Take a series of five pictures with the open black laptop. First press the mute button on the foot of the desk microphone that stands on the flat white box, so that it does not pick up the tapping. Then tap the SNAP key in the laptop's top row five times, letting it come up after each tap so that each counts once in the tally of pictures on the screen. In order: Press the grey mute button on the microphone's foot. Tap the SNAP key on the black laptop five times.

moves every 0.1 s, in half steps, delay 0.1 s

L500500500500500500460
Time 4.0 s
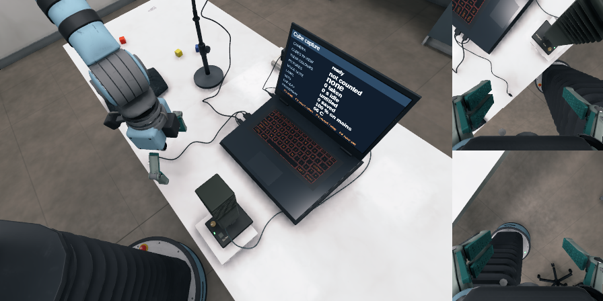C561 R481647167500600500489500401120e424608173 L456612309500600500489500401120e422514338

L501510498495498497460
L506524499489496492460
L508542496481492489460
L509556491474490484460
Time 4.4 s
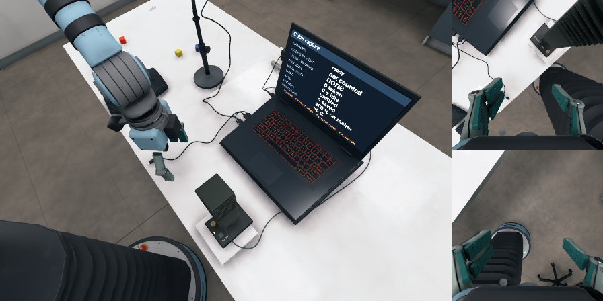C561 R481648167500600500489500401120e424608173 L457616309503600495491495401079e421518341

L508566486472488480460
L507568480471486479460
L504564473472486477463
L503564468473484476500e415646526
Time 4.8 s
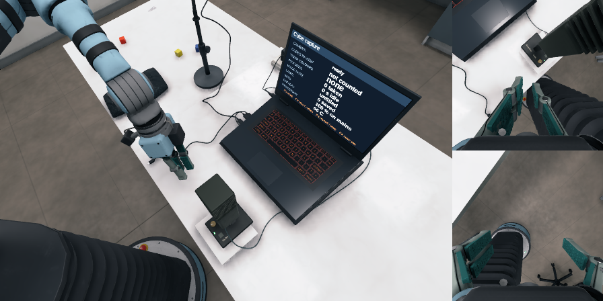C561 R481647167500600500489500401120e424608173 L458629306517595475497475403012e411540353

L501560464474482474500e412648506
L501558461476480475500e409646487
L500554458477478474500
L501552457480474473500
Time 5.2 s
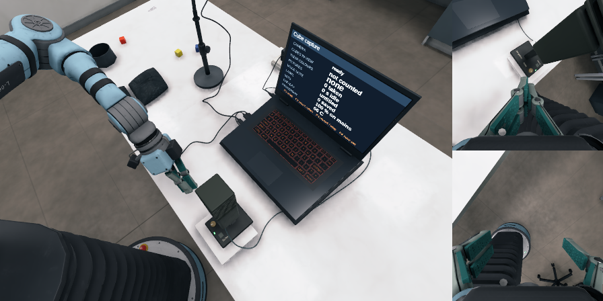C561 R481647167500600500489500401120e424608173 L459642299537585462504458409000e394569355

L500546458481472474500
L501540461484470474500
L502534462489468475500
L504530463493468475500
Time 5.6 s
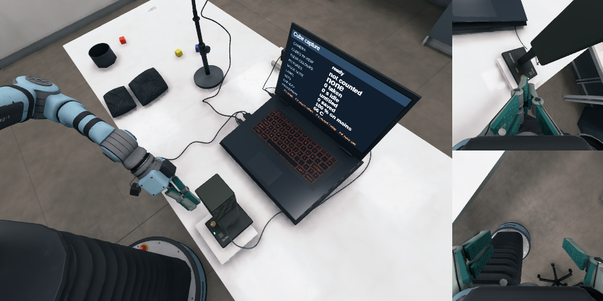C561 R481647167500600500489500401120e424608173 L459652290562570463513445418000e371599336

L507526466495466477500
L513524468496464478500
L522520469500466480500
L532516469501468481500
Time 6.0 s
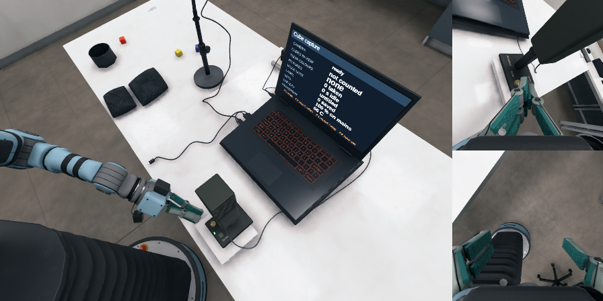C561 R481647167500600500489500401120e424608173 L462656284577559476522440423000e361611316

L534510473503476485500
L532506479503484490500
L527502487502490494500
L517500493
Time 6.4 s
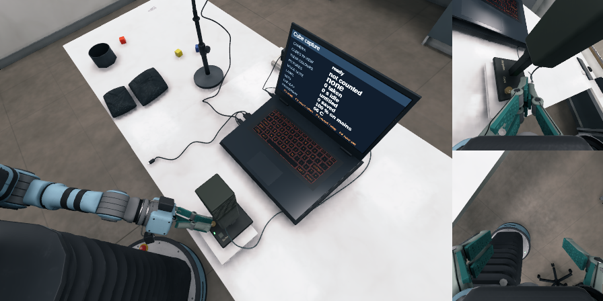C561 R481648167500600500489500401120e424608173 L468659279585551490527439426000e360618294

L507500497501498498500
L503500500
hold
hold
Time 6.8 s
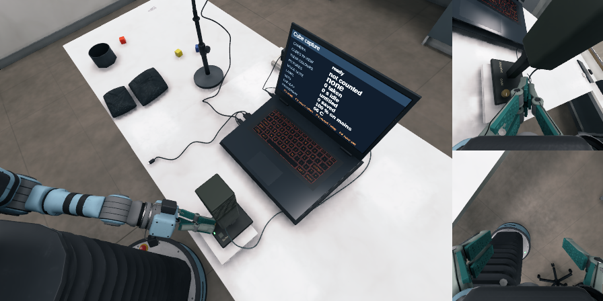C561 R481647167500600500489500401120e424608173 L470659278586550491528439426000e362619290

L503502500
L521518498
L538534495
L535538496
L521534498499500502500
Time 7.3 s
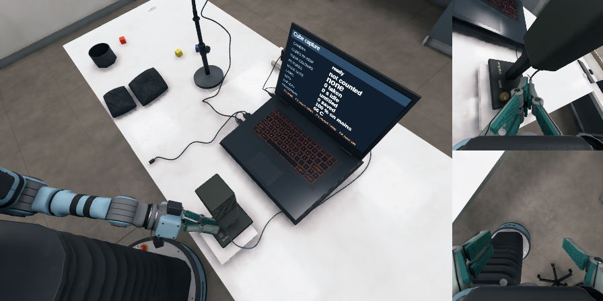C561 R481647167500600500489500401120e424608173 L474662278586550491528439426000e366621290

L507530500
L500526500
L497516500
L497508500
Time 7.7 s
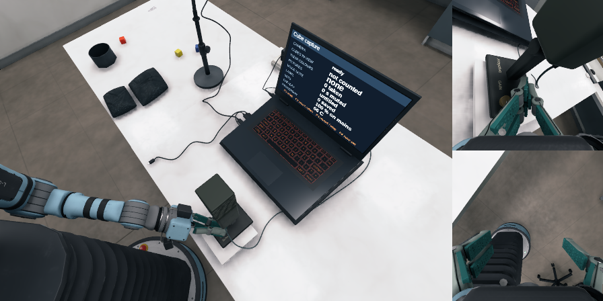C561 R481648167500600500489500401120e424608173 L477668277586549491527439426000e370622289

L498494499
L494478501
L479460502
L462452505
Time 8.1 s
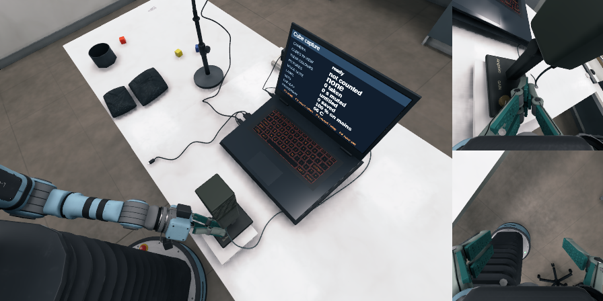C561 R481648167500600500489500401120e424608173 L477667277586550491528439426000e370622289

L470466503
hold
hold
hold
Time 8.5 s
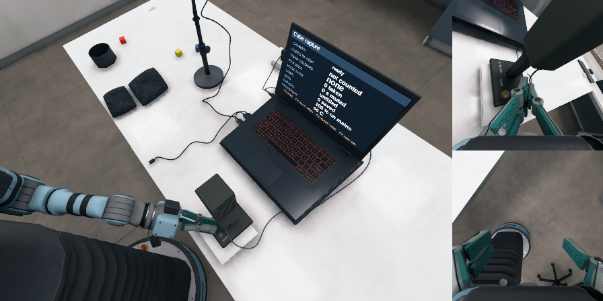C561 R480647167500600500489500401120e424608173 L471660278586550491528439426000e364620290

L500500500
hold
hold
L497498500
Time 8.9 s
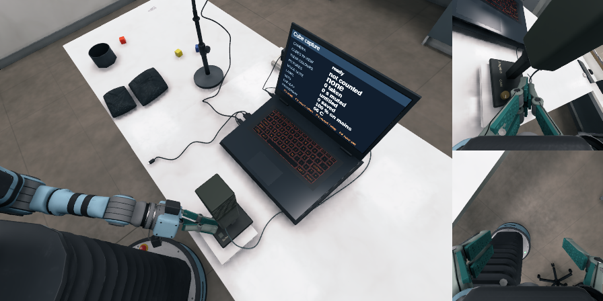C561 R481648167500600500489500401120e424608173 L472660278586550491528439426000e364620290

hold
hold
hold
L474498506494496505500
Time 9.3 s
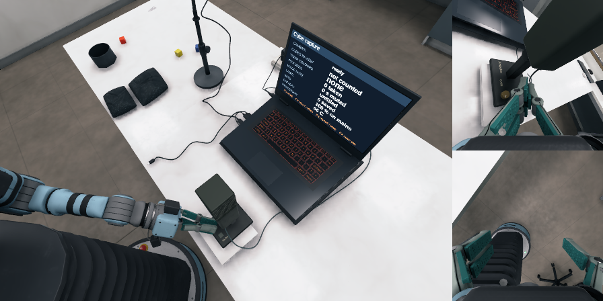C561 R481648167500600500489500401120e424608173 L471660278586550491528439426000e363620290

L453496518491492513500
L457498546492488519500
L480500572497486522500
L519500590506486519500
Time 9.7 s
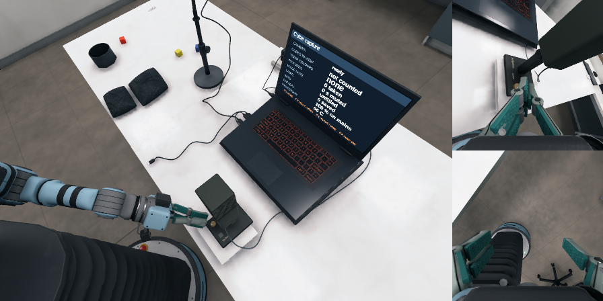C561 R480647167500600500489500401120e424608173 L464659284581558493538438431000e359617296

L553496594513486512500
L571490593517486504500
L574482590517486500500
L572472586518484498500
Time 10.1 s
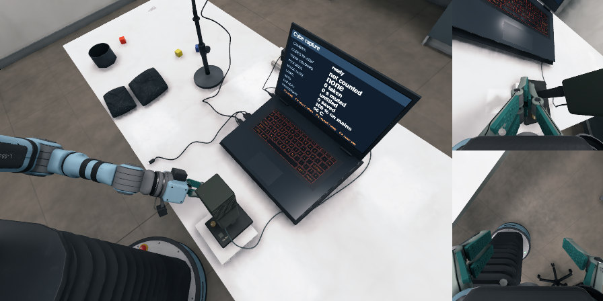C561 R481648167500600500489500401120e424608173 L474658303577564504548446431000e370616313

L570466582517484497500
L570458584515482496500
L568454583513482495500
L567450582513482492500
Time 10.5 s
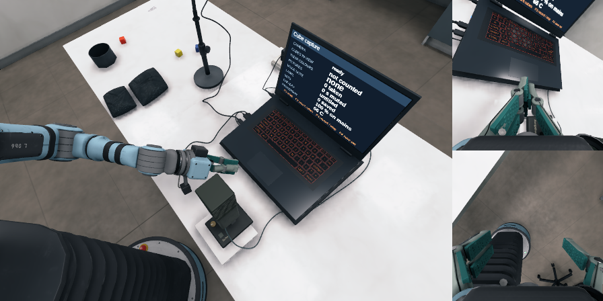C561 R481647167500600500489500401120e424608173 L489651320576562518555453431000e384614322

L564446583513480492500
L560440582510480493500
L556434580509480491500
L553430580509478491500
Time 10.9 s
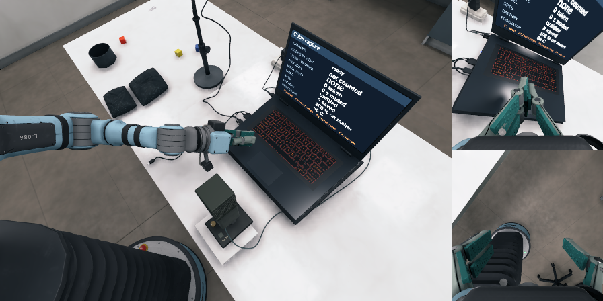C561 R481648167500600500489500401120e424608173 L501641337576557532561455435000e397610327

L549428579506478492500
L546426577501478491500
L543424575500476490500
L538420574498476489500
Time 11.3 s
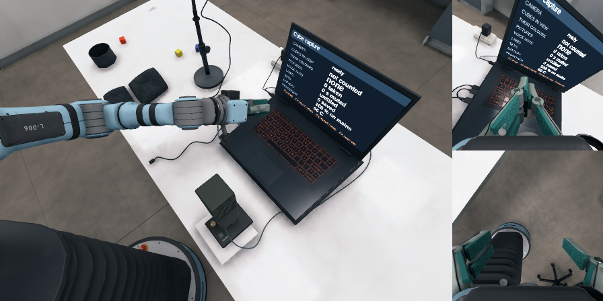C561 R481647167500600500489500401120e424608173 L512625355573552545568452445000e411602332

L536416573495476489500
L533420563491478489500
L530428551488480489500
L526442536487484491500
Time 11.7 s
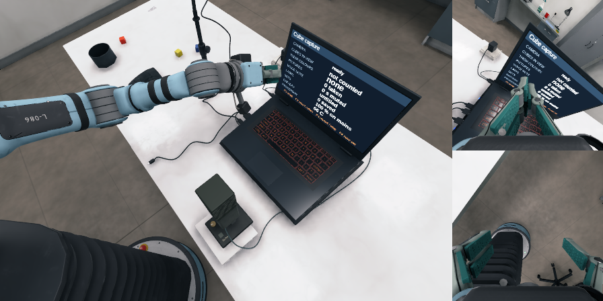C561 R481647167500600500489500401120e424608173 L519611367569550552572445457000e419596333

L521456522489488492500
L511476508493494495500
hold
hold
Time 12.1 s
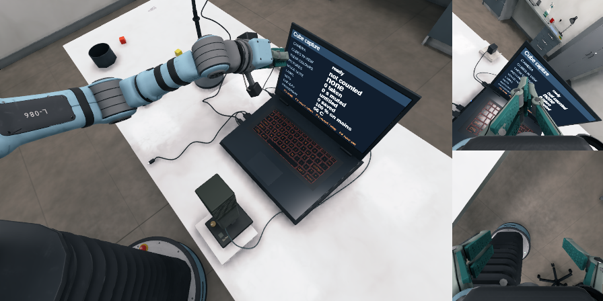C561 R481648167500600500489500401120e424608173 L522603371567551553572439467000e426592333

hold
hold
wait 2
L503500500
hold
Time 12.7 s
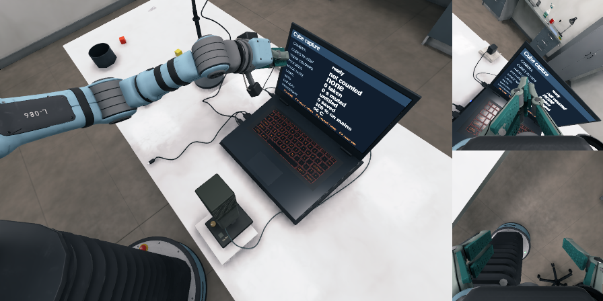C561 R481647167500600500489500401120e424608173 L522603371568551554572439466000e426592332

L500498500
hold
hold
R500502500 L500502500
R500510500e500512500 L500510500e500512500
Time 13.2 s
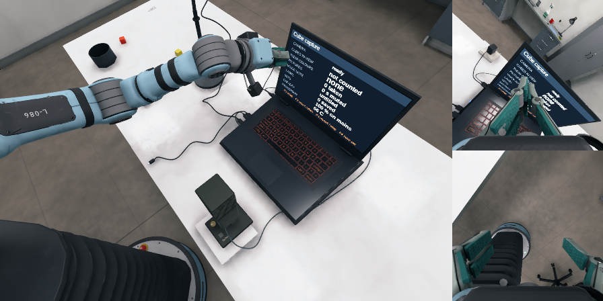C561 R481648167500600500489500401120e424608173 L523603371568551554572439466000e427592332

R498522499e500524500 L498524499e500526500
R498536499e500540500 L498538499e499540502
R500544500e500544500 L500544500e500546500
R500556500e497548500 L500554500e498550499
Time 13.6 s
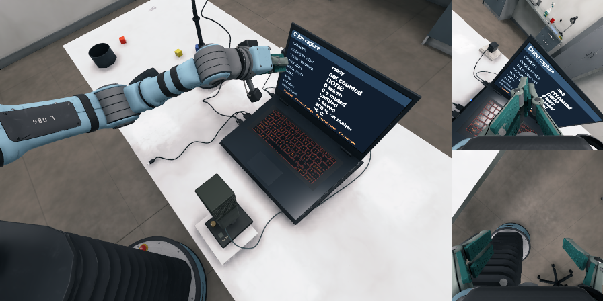C561 R481653167500600500489500401120e424613173 L522609371568551554572439466000e426596332

R500554500e497546500 L500552500e498548499
R500546500e500544500 L500544500e500544500
R500540500e500544500 L500540500e500544500
R500542500e500544500 L500542500e500544500
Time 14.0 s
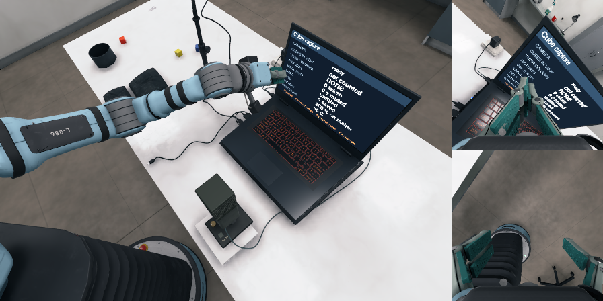C561 R481665167500600500489500401120e423624173 L523621371568551554572439466000e426608332

R500544500e500544500 L500544500e500546500
R500544500e500544500 L500544500e500546500
R500544500e500546500 L500544500e500546500
R500542500e500544500 L500542500e500546500
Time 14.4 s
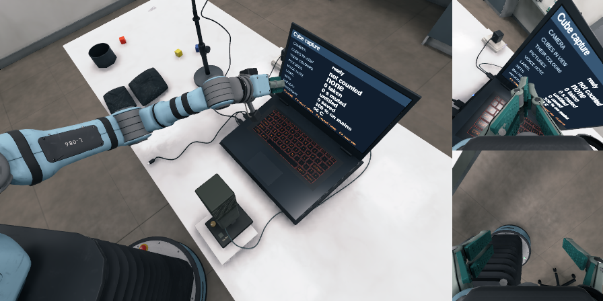C561 R481673167500600500489500401120e423631173 L523629371568551554572439466000e426615332

R500544500e500544500 L498544499e500546500
R500544500e500544500 L498544499e498544499
R498546499e500544500 L500544500e500546500
R498542499e500544500 L500542500e500544500
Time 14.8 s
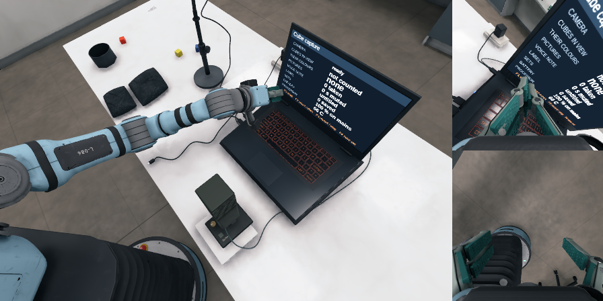C561 R481682167500600500489500401120e423641173 L522638371568551554572439466000e426624332

R500544500e500544500 L500544500e500544500
R500540500e500542500 L500540500e500544500
R500528500e503540500 L501528498e502538501
R500518500e503528500 L498516499e502526501
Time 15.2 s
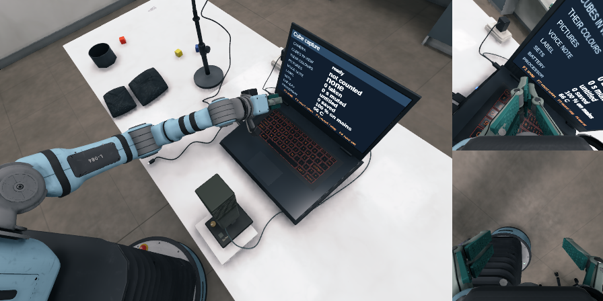C561 R481691167500600500489500401120e423650173 L523647371568551554572439466000e426633332

hold
L500500500
R498500499
hold
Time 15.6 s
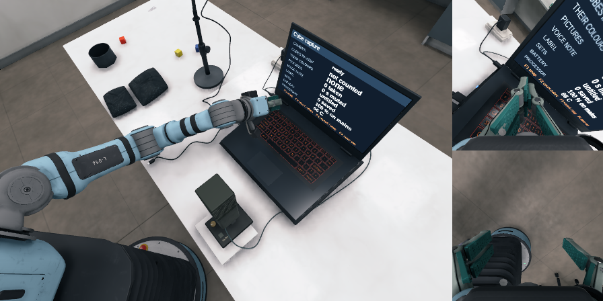C561 R481692167500600500489500401120e424653173 L523648371568551554572439466000e427636332

hold
L505520506
L511538513
L511544513
L509538509
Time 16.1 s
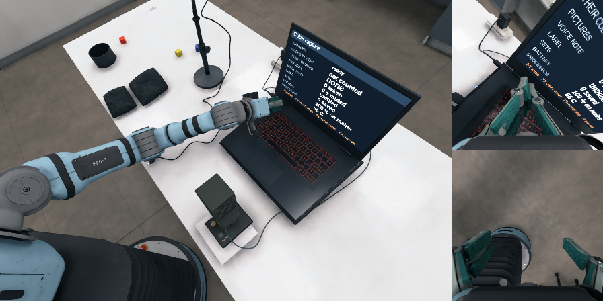C561 R481692167500600500489500401120e424653173 L524652372568551553572439467000e428637331

L505534506
L503528502
L500506500
L497486498
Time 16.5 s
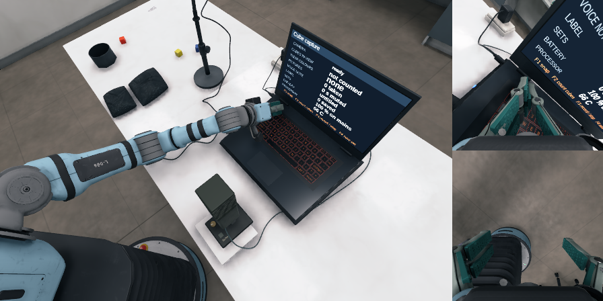C561 R481692167500600500489500401120e424653173 L525659373568551553572439466000e429639329

L498496499
L500514503
L502506501
L498486499
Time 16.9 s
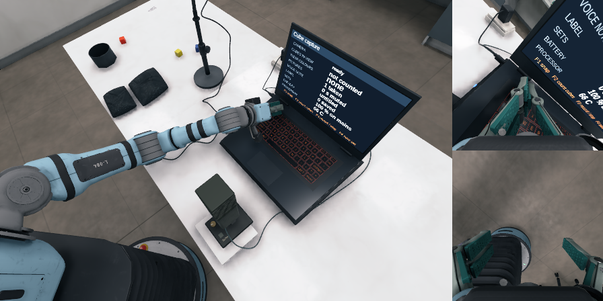C561 R481692167500600500489500401120e424653173 L525659373568551553572439466000e428639329

L500494500
L502514501
L500506500
L497486498
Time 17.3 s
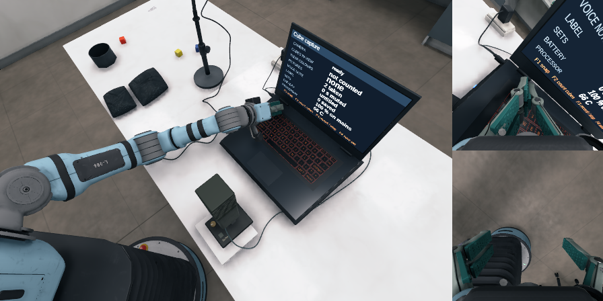C561 R481692167500600500489500401120e424653173 L525659374568551553572439466000e429638329

L500496500
L502514501
L500504500
L497484498
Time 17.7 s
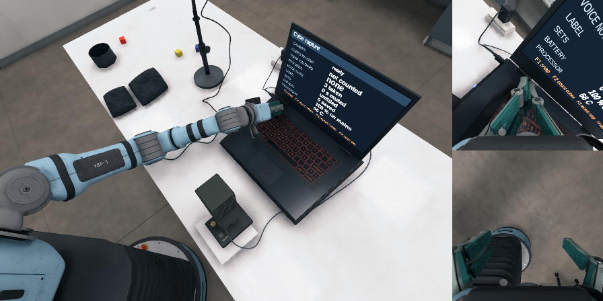C561 R481692167500600500489500401120e424653173 L525659373568551553572439466000e429639329

L498482499
hold
hold
hold
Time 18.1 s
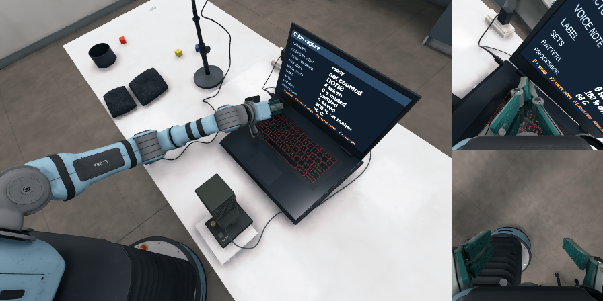C561 R481692167500600500489500401120e424653173 L525657373568551554572439466000e428638330

L502514501
L502522501
L500506500
L497484498
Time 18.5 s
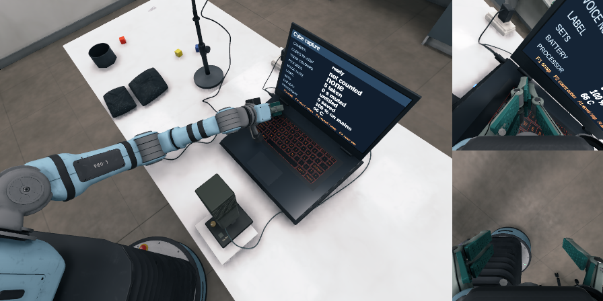C561 R481692167500600500489500401120e424653173 L525659373568551554572439466000e428639329

L498482499
hold
L500498500
hold
L498496499500500500540
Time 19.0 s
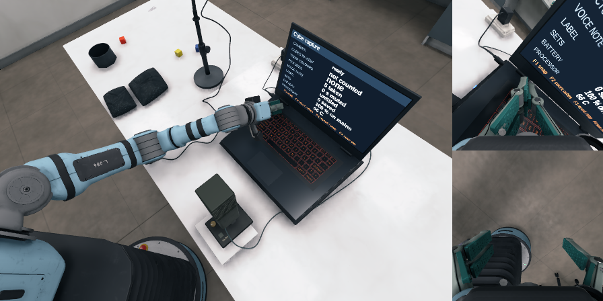C561 R481692167500600500489500401120e424653173 L525657373568551554572439466000e428638330

L495482497500500500540
L492466494500500500540
L485458490500500500540
L480458486500500500540
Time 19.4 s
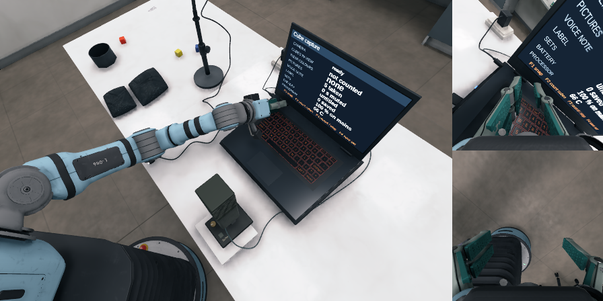C561 R481692167500600500489500401120e424653173 L524652372568551553572439466033e428637331

L478458482500500500540
L478456482500500500540
L476456483500500500540
L477454484500500500526
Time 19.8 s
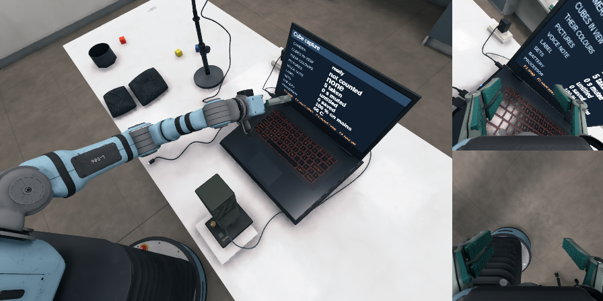C561 R481692167500600500489500401120e424653173 L519643369568550554572439466104e424636335

L482460484
L487466488
L490476493
L493484495
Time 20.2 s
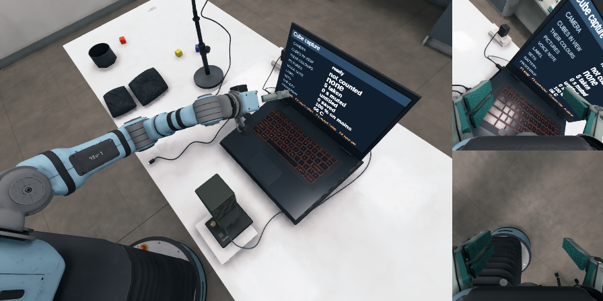C561 R481692167500600500489500401120e424653173 L515635366568550554572439466120e423633338

L497492498
hold
hold
hold
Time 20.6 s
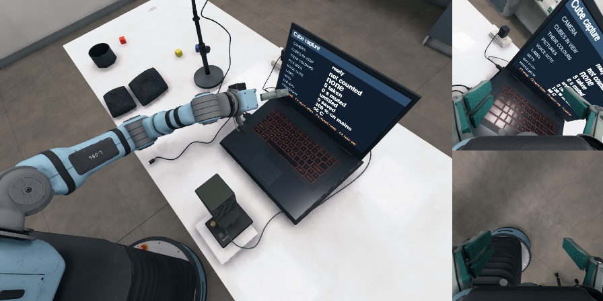C561 R481692167500600500489500401120e424653173 L515634365568550554572439466120e422632338

hold
hold
hold
hold
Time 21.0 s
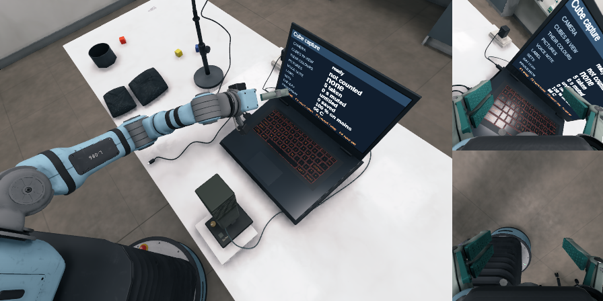C561 R481692167500600500489500401120e424653173 L515634365568550554572439466120e422632338

hold
hold
hold
hold
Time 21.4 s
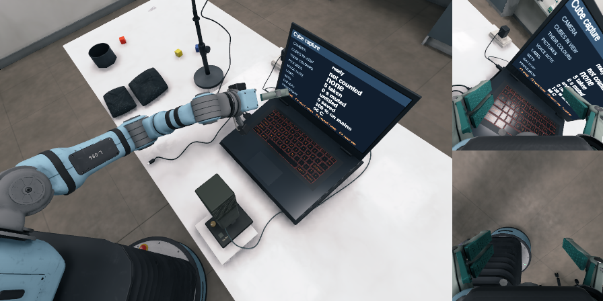C561 R481692167500600500489500401120e424653173 L515634365568550554572439466120e423632338

done
